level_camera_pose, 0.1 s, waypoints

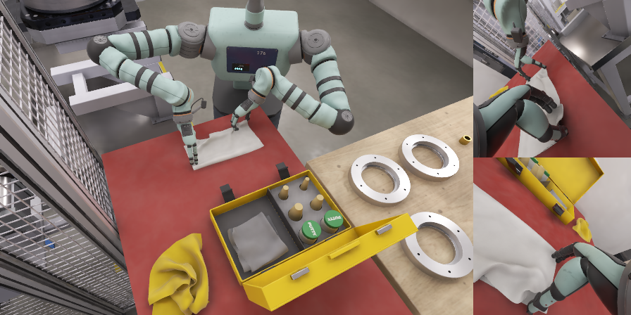R -132 779 593, 0 100 0, 22 0 -97, 81, tips 13 -9 104, 18 87 105, 3 86 105. L 38 775 727, 0 100 0, 79 0 61, 36, tips 13 -15 104, 18 -64 105, 3 -64 105. Base. Camera 792, 2 81 59, 100 -3 0
R467695398500600500522500403081t500500500i500500500m500500500 L510694432500600500579500561036t500500500i500500500m500500500 B500500500

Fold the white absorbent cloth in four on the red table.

R467694398500600500522500403079t500505501i500497500m500496500 L510693432500600500579500561039t500502500i500497500m500497500
